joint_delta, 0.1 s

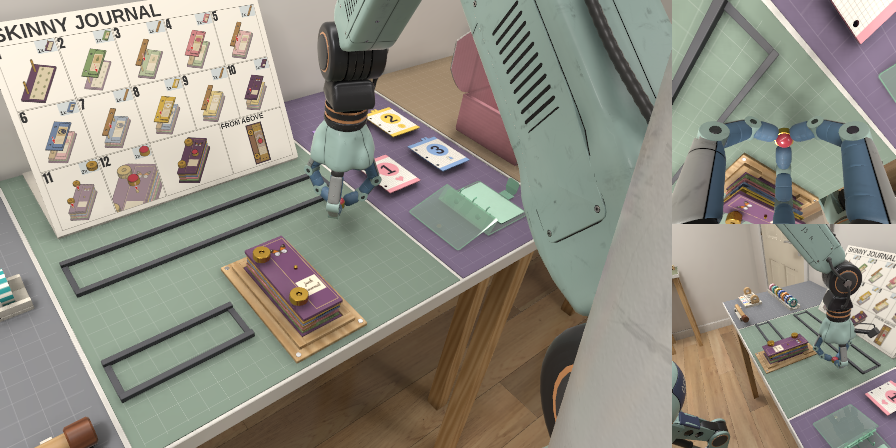R joints 18 41 93 3 38 146, 497 -174 37, 0 -1 -100, -97 -23 0, 16, tips 0 -16 132, 14 8 132, -14 8 132. Torso joints 274. Base. Camera -40 278 582, 59 -50 -64, -59 -80 7

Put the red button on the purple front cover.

R480438559496501413485t500503499i497498498m503499498 B500500500
